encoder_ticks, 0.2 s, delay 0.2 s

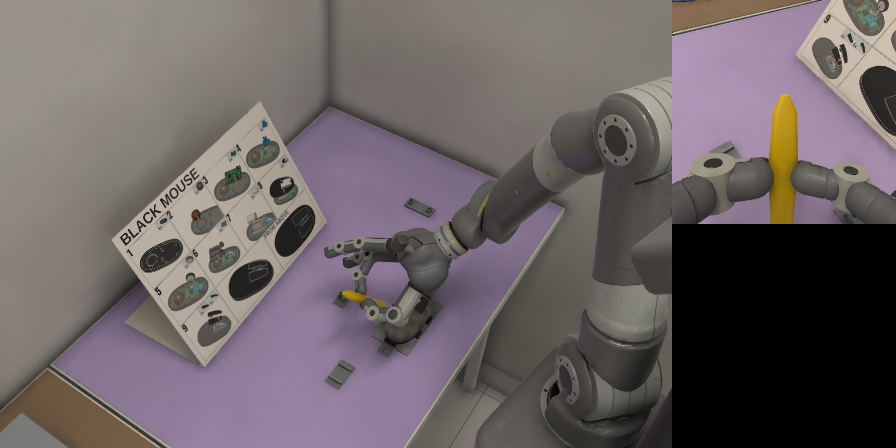R joints 34 8 14 146 65 59 -81, 460 80 139, 43 67 -60, 88 -46 12, 10, tips 0 -19 157, 30 95 176, 0 15 160, -30 95 177. Torso joints 676. Base. Camera -78 694 1220, 47 -48 -74, -72 -70 0
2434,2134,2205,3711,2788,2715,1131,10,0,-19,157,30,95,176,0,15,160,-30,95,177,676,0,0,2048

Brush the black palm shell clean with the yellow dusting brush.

2460,2114,2181,3716,2731,2753,1130,0,0,-16,156,30,95,176,0,6,155,-30,95,176,675,0,0,2048
